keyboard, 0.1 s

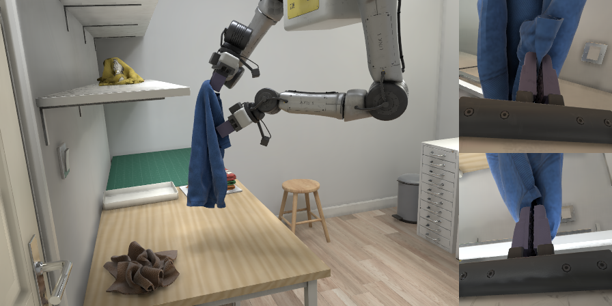R -49 50 1205, -49 86 -13, 26 0 -97, 3. L -32 188 1176, -84 49 23, -26 0 -96, 4. Base. Camera 576, -1 22 98, 100 6 0

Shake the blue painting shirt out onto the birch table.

R> x3 L> x3
